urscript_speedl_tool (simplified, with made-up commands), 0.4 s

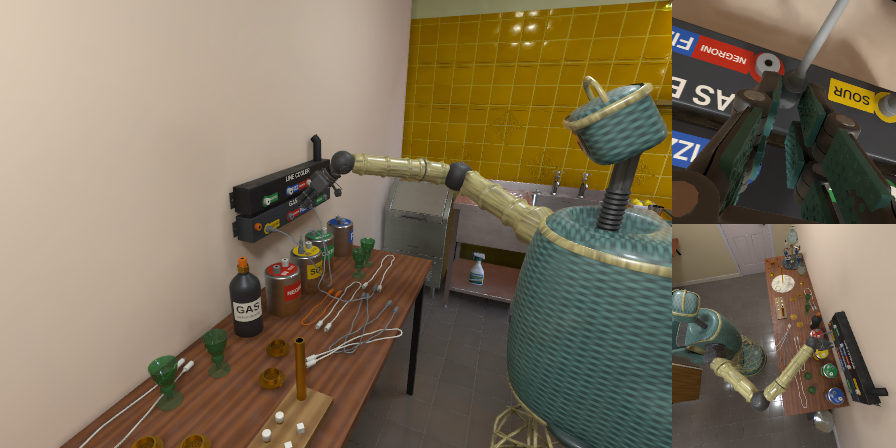R -122 417 1375, -64 72 28, -39 1 -92, 15. Base. Camera 804, 0 35 94, 100 -1 0

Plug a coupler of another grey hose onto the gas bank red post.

speedl(in_tool([-0.021, -0.001, 0.021, -0.01, -0.01, 0.02]), a=5)
rq_move(255)
set_base([0.000, 0.000, 0.000])
